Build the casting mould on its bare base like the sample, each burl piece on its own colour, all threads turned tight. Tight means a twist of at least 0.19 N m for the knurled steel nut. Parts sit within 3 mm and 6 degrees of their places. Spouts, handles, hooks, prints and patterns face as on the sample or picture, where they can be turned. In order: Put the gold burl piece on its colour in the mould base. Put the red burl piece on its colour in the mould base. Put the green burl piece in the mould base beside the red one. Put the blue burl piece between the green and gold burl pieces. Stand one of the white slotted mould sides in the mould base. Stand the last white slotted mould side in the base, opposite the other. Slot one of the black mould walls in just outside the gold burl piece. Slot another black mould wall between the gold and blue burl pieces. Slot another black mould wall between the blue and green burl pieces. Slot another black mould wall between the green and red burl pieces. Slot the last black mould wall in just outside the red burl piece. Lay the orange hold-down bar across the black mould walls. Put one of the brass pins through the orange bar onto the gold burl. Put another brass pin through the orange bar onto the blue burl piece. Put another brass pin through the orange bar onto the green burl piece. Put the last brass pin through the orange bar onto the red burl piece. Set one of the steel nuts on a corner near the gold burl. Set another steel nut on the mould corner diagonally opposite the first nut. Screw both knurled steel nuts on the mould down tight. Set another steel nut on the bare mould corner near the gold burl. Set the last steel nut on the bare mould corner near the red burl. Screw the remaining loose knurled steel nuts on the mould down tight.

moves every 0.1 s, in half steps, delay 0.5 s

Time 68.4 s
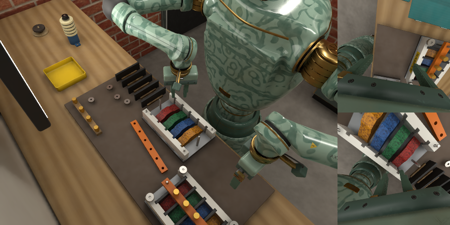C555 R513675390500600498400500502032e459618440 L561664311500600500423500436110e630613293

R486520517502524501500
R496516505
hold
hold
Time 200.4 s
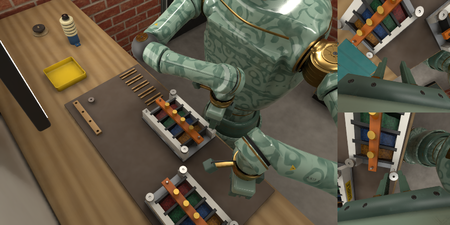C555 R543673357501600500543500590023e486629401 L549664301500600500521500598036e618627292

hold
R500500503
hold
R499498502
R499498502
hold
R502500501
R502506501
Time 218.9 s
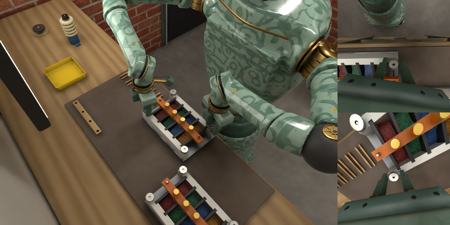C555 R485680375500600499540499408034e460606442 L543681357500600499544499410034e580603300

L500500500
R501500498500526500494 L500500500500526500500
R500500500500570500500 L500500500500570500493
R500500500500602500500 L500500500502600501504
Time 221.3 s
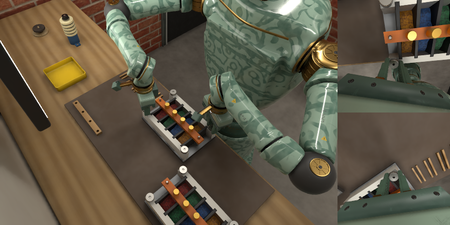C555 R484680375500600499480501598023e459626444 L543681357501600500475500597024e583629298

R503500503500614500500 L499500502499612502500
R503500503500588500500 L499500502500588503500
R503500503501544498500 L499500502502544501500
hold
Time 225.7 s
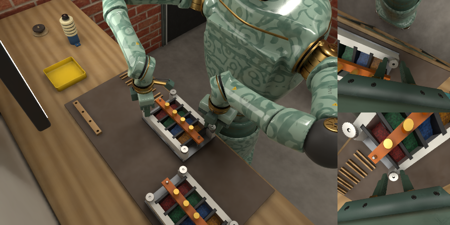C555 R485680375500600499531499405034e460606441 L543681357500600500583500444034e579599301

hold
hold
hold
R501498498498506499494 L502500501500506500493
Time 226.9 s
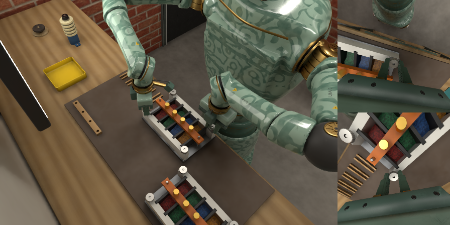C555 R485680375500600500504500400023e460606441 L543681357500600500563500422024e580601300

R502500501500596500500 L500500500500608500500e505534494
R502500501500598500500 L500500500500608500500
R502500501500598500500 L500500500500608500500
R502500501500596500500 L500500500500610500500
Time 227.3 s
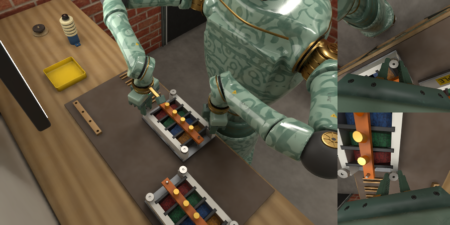C555 R485680375500600499437500422023e459611442 L543681357500600500487500401024e581607299

R503500503500596500500 L500500500499610502500
R503500503500596500500 L500500500500608503500
R503500503500596500500 L500500500502608501500e507534498
R503500503500598500500 L500500500500608500500
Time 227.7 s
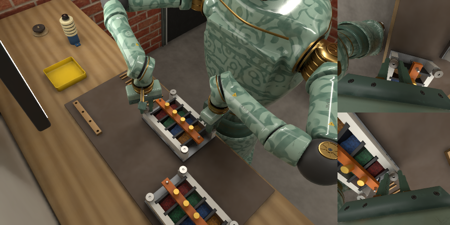C555 R485680375500600499402500482023e459615443 L543681357501600500420501441024e582613298

R503500503500598500500 L500500500499608502500
R503500503501596498500 L500500500500610503500
R503500503501596498500 L499500502500610503500e506538502
R503500503500596500500 L499500502500608503500
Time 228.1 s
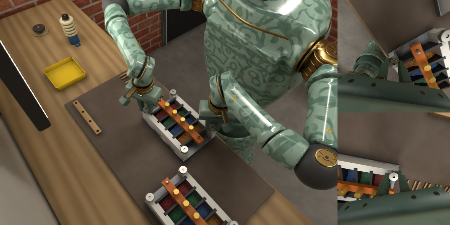C555 R485680375500600499414501551023e459619444 L543681357501600500401501517024e582619297

R503500503500596500500 L499500502502608501500
R503500503501596498500 L499500502502610501500
R503500503501596498500 L499500502500610503500e505538507
R503500503501598498500 L499500502500608503500
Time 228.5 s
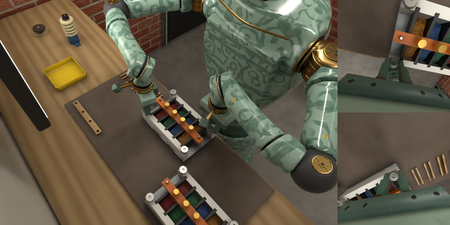C555 R485680375500600499468501595023e459624444 L543681357501600500444500583024e583625297

R503500503500596500500 L499500502502608501500
R503500503500596500500 L499500502500608500500e504538511
R503500503500596500500 L499500502502608501500
R503500503498590499500 L499500502502602501500
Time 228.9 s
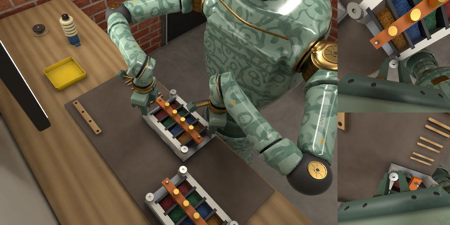C555 R484680375500600499538501592023e459629444 L543681357501600500521500598024e584632298

R503500503498558499500 L499500502500564503500
L499500502499524502500
hold
hold
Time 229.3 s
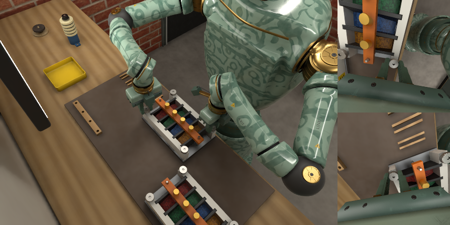C555 R485680376500600499589500545023e461635444 L543681357501600500585499553024e584639300

R503500503501498498511 L499500502500500500510
hold
hold
hold
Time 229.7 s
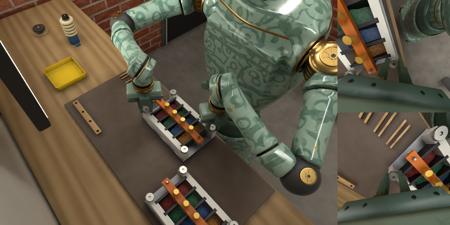C555 R485680376500600499599500511023e462638444 L543681357501600500599499517024e585644301

R500498500500476500500 L502498501500478500500
R500498500500434500500 L502498501500440500500
R500498500500402500500 L502498501500412500500e499476492
R500500500500392500500 L500498500500404500500
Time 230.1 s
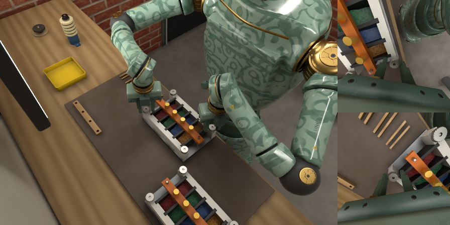C555 R485680376501600499599499512034e462638444 L543682357501600500599499516034e585644301

R502500501500392500500 L502500501500404500500
R502498501498392499500 L500500500500404500500
R500498500498392499500e496478502 L502498501500404500500
R500498500500392500500 L500498500500404500500
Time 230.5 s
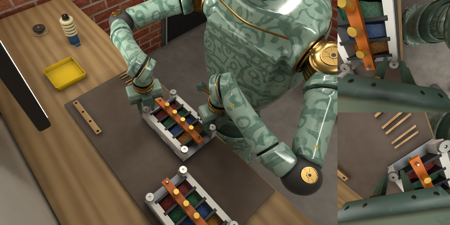C555 R485680376501600499591500542034e461636444 L543681357501600500590500544034e585642301

R500498500499390502500 L500498500500402500500e497476495
R502498501500392500500 L500498500500402500500
R502498501500392500500 L502498501500404500500
R500498500498392499500 L502498501500404500500
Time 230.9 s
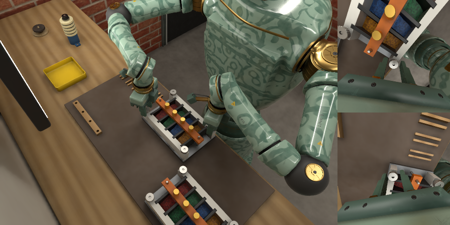C555 R485680376501600499533501595034e460630445 L543682357500600500539500592034e584636299

R502498501498392499500 L502498501500404500500
R502498501500390500500 L500498500500404500500e498478499
R500498500500390500500 L500500500500404500500
R500498500500392500500 L503500500501404498500
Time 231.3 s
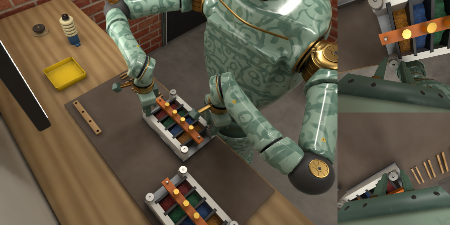C555 R485680376500600500455500589034e459625444 L543681357500600500469500595034e584630298

R500498500500392500500 L502498501501404498500
R502498501500392500500 L500498500500404500500
R502498501498392499500 L500498500498404499500
R502498501498392499500 L502498501500404500500e496478502
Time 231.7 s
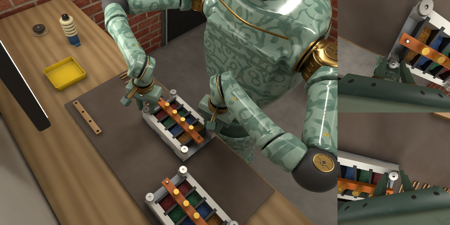C555 R485680376500600499404501529034e459619444 L543681357500600500414500552034e583624297

R500498500500392500500 L502498501500404500500
R501500498500390500500 L503500500500402500500
R500498500500392500500 L500500500500402500500
R500498500500392500500 L502498501500404500500
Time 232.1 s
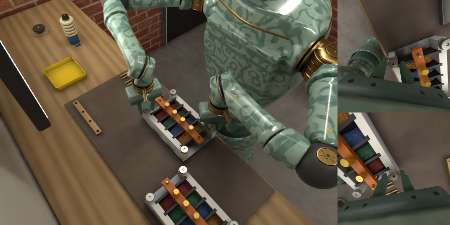C555 R485680376500600500413500451034e459614443 L543681357500600500401500483034e582618297

R502498501500390500500 L502498501500404500500
R502498501498390499500 L500498500500404500500e497480503
R502498501498392499500 L500500500501404498500
R500498500500392500500 L502500501500404500500
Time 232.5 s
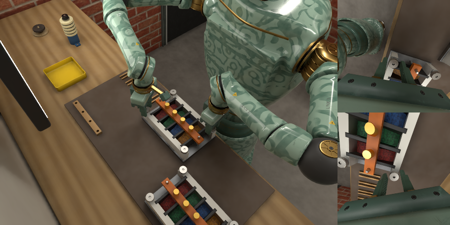C555 R485680375500600500475500403034e459609442 L543681356500600500437500422034e581612298

R500500500500414500500 L502498501500424500500
R500500500500458500500 L502498501500462500500
hold
R502498501
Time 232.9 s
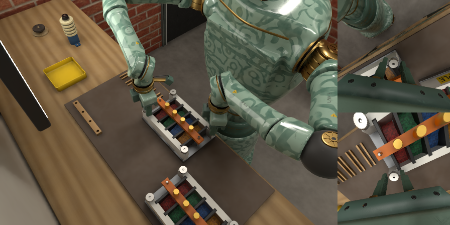C555 R485680376501600499552499415034e460605442 L543681356500600500503500400034e580607299

hold
R502498501499500502484 L500498500500500500484
hold
R500500500500500500500
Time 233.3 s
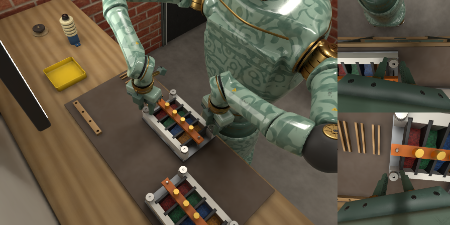C555 R485680375501600499586499449034e461603441 L543681357500600500545499411034e580603300

hold
R500500500500524500494 L503500500500522500500
R500500500500566500500 L503500500500560500493
R500500500500598500500 L502500501500588500504
R500500500500608500500 L503500500500596500500
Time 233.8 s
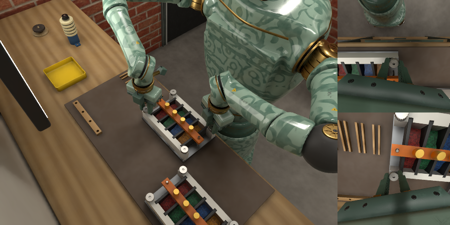C555 R485680376500600499586499449023e461603441 L543681357501600500545500411024e580603300

R500500500500608500500 L503500500500596500500e508532491
R500500500500610500500 L501500498500598500500
R499500502500610500500 L501500498500598500500
R500500503500608500500 L501500498500596500500
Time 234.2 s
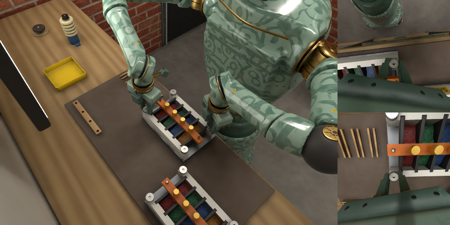C555 R485680376500600499573499432023e460604441 L543681357500600500527500404024e580604299

R500500503501608498500 L501500498500596500500
R500500503501610498500 L501500498500598500500
R500500503500610500500 L501500498500598500500
R502500504500610500500 L501500498500596500500e506532500
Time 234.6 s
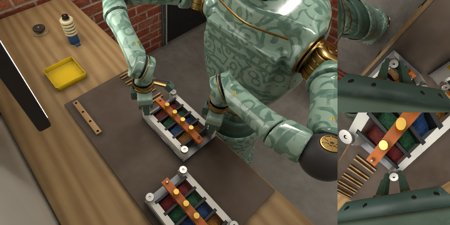C555 R485680375500600499502499400023e460607442 L543681357500600500457500410024e581610298

R502500504501608498500 L501500498499596502500
R502500504501608498500 L498500499499596502500
R502500504501610498500 L498500499499598502500
R503500505501610498500 L498500499499598502500
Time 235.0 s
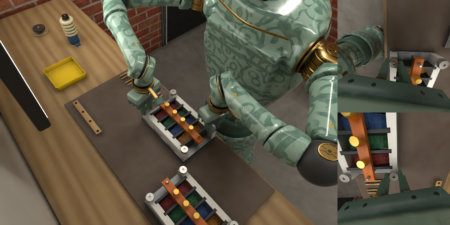C555 R485680375500600499429499429023e459611443 L543681357500600500408500460024e582615297

R503500505501608498500e499532504 L498500499499596502500
R503500505501608498500 L498500499499596502500
R505500504501610498500 L497500500500598503500e506534502
R505500504501610498500 L497500500500598503500
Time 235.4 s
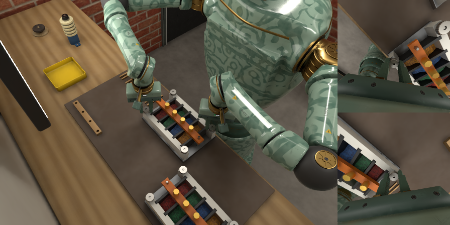C555 R485680375500600499400500502023e459616443 L543681357501600500404501529024e583621297

R505500504500608497500 L497500500500596503500
R505500504500608497500 L497500500500596503500e503534505
R505500504501608498500 L497500500502596501500
R506500502501608498500 L499500502502596501500
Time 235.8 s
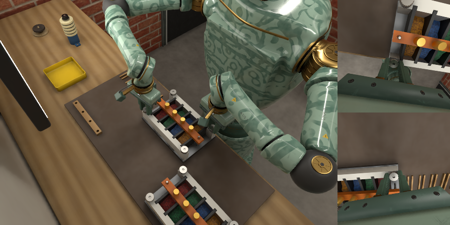C555 R484680375500600499432501573023e459622444 L543681357501600500447501585024e583626297

R506500502500610500500 L497500503500598503500
R504500501500608500500 L497500503500598503500e504536511
R504500501498608499500 L497500503500596503500
R504500501498608499500 L497500503502596501500
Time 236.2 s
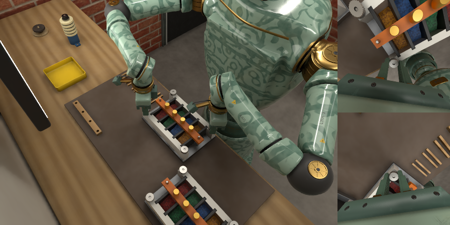C555 R484680375500600499506501600023e459627444 L543681357501600500516500599024e584632298

R504500501498586499500 L497500503502576501500
R503500500498542499500 L497500503502538501500
hold
hold
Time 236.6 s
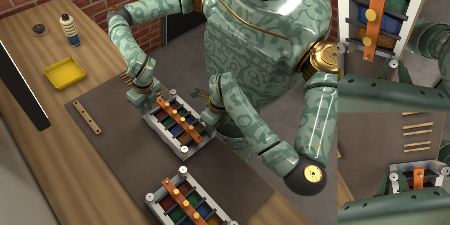C555 R484680376500600499576501565023e460633444 L543681357501600500577500564024e584638300

R503500500501498498511 L497500503500500500510
hold
hold
L502498501502498501500
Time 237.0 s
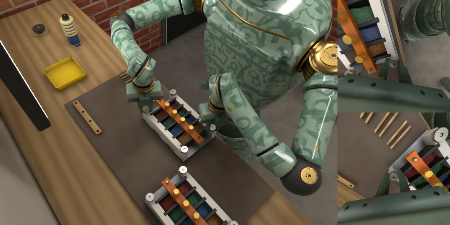C555 R484680376500600499599500512023e461638444 L543681357501600500598499517024e585643301

R502500501497492500500 L503498500500490503500
R502500501498454499500 L502500501499454502500e500492497
R502498501500412500500 L502500501500412500500
R500498500500392500500 L500498500501392498500
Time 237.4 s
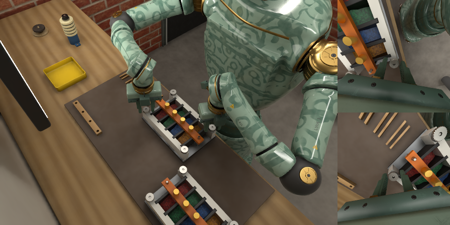C555 R485680376500600500599500512034e462638444 L543682357501600500599499516034e584643301

R500498500500388500500 L500498500500388500500e496466489
R500498500500388500500 L502498501500388500500
R500498500499388502500 L502498501500386500500
R500498500499388502500 L500498500500386500500
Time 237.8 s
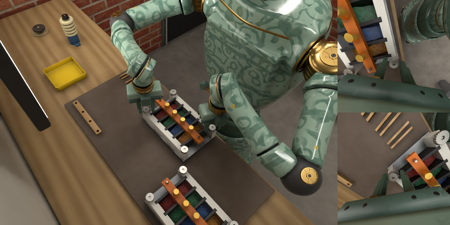C555 R485680376501600499597499525034e461637445 L543682357500600500595500530034e585642301

R502498501500388500500 L500498500500388500500e498472496
R500498500500388500500 L502498501500388500500
R500498500498386499500 L502500501501388498500
R500498500500386500500 L502500501500388500500
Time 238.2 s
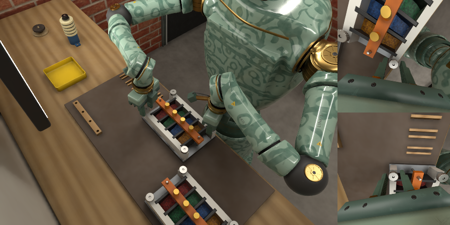C555 R485680376501600500548500588034e460630444 L543682357500600500543500590034e584635299

R500498500500388500500 L500498500500388500500
R503498500500388500500 L503498500500386500500e497472497
R503498500500388500500 L501498498500386500500
R500498500500386500500 L500498500500388500500
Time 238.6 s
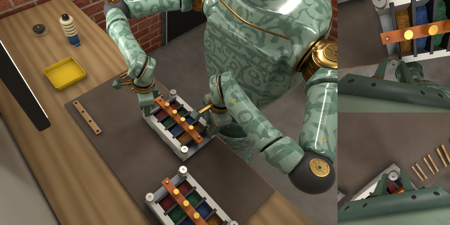C555 R485680376500600499467501595034e459624444 L543681357500600500462500593034e583628298

R500498500500388500500 L500498500500388500500
R502498501500388500500 L502500501501386498500
R502498501500388500500 L502500501501388498500e497474503
R500498500498386499500 L502498501500388500500
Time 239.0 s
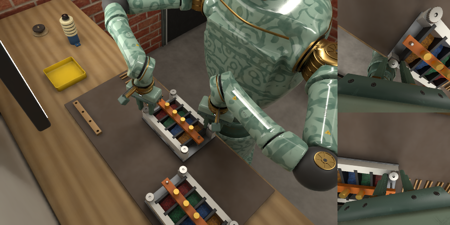C555 R485680375500600499408500539034e459618444 L543681357500600500406500534034e583621297

R500498500498388499500 L502498501500388500500
R500500500500388500500 L502498501500386500500
R500498500500388500500 L500498500500388500500e496474505
R502498501500386500500 L500500500500388500500
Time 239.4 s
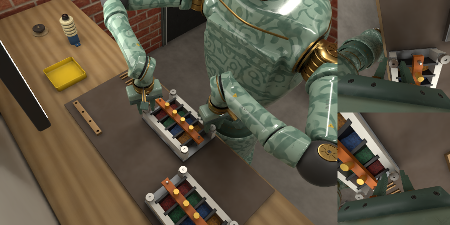C555 R485680375500600499409500458034e459613443 L543681357500600500412500453034e582614297

R502498501500394500500 L500500500500394500500
R503498500500434500500 L502498501500432500500
R500498500500476500500
hold
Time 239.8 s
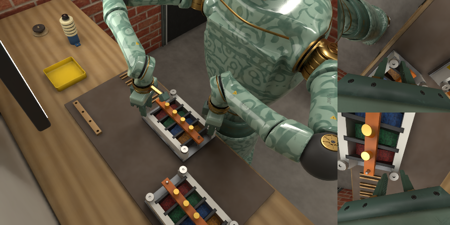C555 R485680375500600499470499405034e460608442 L543681357500600500475500403034e581608299

R500500500
R500500500500500500479 L500500500500500500479
hold
R502498501
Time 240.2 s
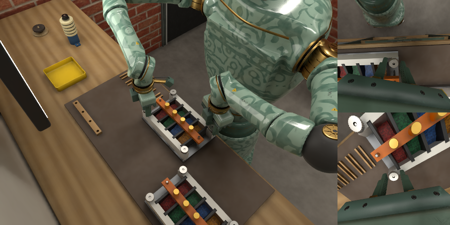C555 R485680375500600499538499408034e460605441 L543681357500600500543500410034e580602300

hold
R501498498499508502500 L500500500500508500500
R501498498500546500500 L500500500500544500500
R503498500500584500500 L500500500500584500500
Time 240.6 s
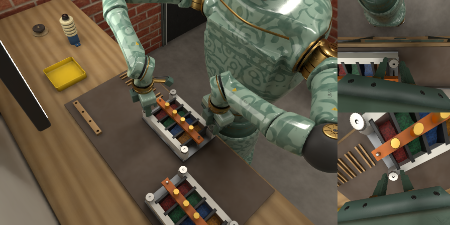C555 R485680375500600499540499408033e460605441 L543681357500600500545500411024e580602300

R502498501500604500500e495524506 L500500500500604500500e505532491
R502498501500608500500 L500500500500608500500
R502498501500610500500 L500500500500610500500
R502500501500608500500 L500500500500608500500
